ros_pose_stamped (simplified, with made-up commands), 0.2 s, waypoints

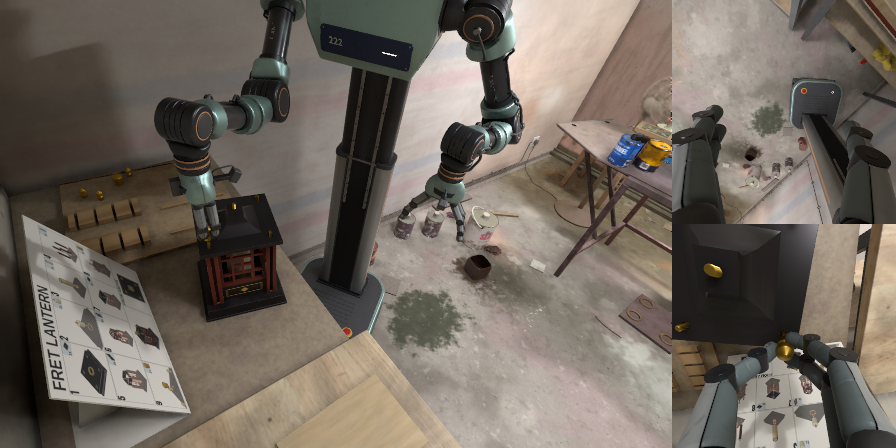R 601 -137 1117, 3 5 -100, 60 80 6, 5, tips 0 -14 145, 12 10 146, -12 6 146. L 270 287 1055, 0 0 -100, 0 -100 0, 126, tips 0 75 145, 12 -74 147, -12 -74 147. Base. Camera 1045 262 1669, -71 -21 -67, -37 92 11
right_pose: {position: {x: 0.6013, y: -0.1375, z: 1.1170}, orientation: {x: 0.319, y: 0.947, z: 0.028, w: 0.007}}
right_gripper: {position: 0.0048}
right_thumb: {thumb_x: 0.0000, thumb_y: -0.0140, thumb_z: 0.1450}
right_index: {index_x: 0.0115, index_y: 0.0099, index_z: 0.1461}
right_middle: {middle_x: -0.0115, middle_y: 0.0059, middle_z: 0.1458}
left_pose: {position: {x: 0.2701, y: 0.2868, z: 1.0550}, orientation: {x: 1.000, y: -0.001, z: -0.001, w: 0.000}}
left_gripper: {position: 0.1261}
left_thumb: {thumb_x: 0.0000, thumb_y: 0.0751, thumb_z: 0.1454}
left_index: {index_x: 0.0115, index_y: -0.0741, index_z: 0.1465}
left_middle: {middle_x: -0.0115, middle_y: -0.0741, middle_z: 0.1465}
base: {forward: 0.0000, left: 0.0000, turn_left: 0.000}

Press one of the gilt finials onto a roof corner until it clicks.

right_pose: {position: {x: 0.6016, y: -0.1377, z: 1.1059}, orientation: {x: 0.321, y: 0.947, z: 0.030, w: 0.012}}
right_gripper: {position: 0.0000}
right_thumb: {thumb_x: 0.0000, thumb_y: -0.0085, thumb_z: 0.1431}
right_index: {index_x: 0.0115, index_y: 0.0031, index_z: 0.1432}
right_middle: {middle_x: -0.0115, middle_y: 0.0036, middle_z: 0.1449}
left_pose: {position: {x: 0.2704, y: 0.2862, z: 1.0552}, orientation: {x: 1.000, y: 0.001, z: 0.000, w: 0.002}}
base: {forward: 0.0000, left: 0.0001, turn_left: 0.000}
